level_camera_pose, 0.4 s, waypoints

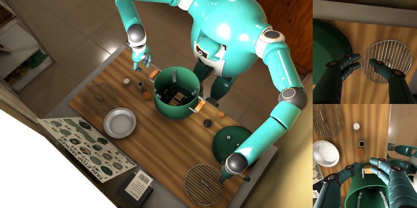R -125 977 660, 0 100 1, 64 0 77, 22, tips 0 -20 146, 12 19 147, -12 19 147. L 238 1147 185, -1 100 0, -61 0 -79, 20, tips 0 19 146, 12 -18 147, -12 -18 147. Base. Camera 2087, -6 90 42, 100 6 0
R469744415500600501564500577022t500500500i500500500m500500500 L559787296499600500439500421020t500500500i500500500m500500500 B500500500

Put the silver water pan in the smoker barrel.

R467745414501600501564499577022 L558788296500600500439500421020 B568474492
